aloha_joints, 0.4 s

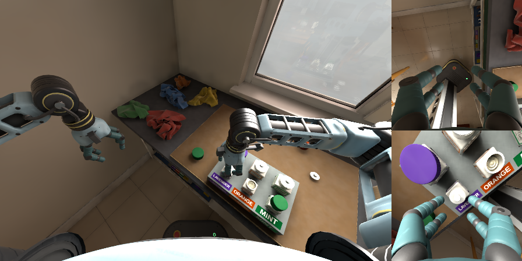R joints 79 47 -86 131 -99 92 77, 338 -118 121, 0 0 -100, -99 -11 0, 42, tips 19 -30 131, 19 28 132, -19 28 131, -19 -28 132. L joints 81 81 -73 130 -86 97 1, 364 296 193, 0 0 -100, 68 -73 1, 51, tips 19 34 131, 19 -34 131, -19 -34 131, -19 34 131. Torso joints 639. Base. Head 0 51. Camera 129 1 583, 63 0 -78, 0 -100 0
[1.416, 1.418, -1.277, 2.261, -1.502, 1.688, 0.019, 0.46, 0.019, 0.034, 0.131, 0.019, -0.034, 0.131, -0.019, -0.034, 0.131, -0.019, 0.034, 0.131, 1.372, 0.821, -1.507, 2.289, -1.729, 1.599, 1.348, 0.38, 0.019, -0.030, 0.131, 0.019, 0.028, 0.132, -0.019, 0.028, 0.131, -0.019, -0.028, 0.132, 0.639, 0.000, 0.000, 0.000, -0.003, 0.888]

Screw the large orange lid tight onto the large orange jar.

[1.416, 1.418, -1.277, 2.260, -1.502, 1.688, 0.019, 0.46, 0.019, 0.033, 0.131, 0.019, -0.034, 0.131, -0.019, -0.034, 0.131, -0.019, 0.034, 0.131, 1.433, 1.073, -1.425, 2.154, -1.616, 1.629, 0.403, 0.53, 0.019, -0.038, 0.131, 0.019, 0.038, 0.131, -0.019, 0.038, 0.131, -0.019, -0.038, 0.132, 0.639, 0.000, 0.000, 0.001, -0.003, 0.888]
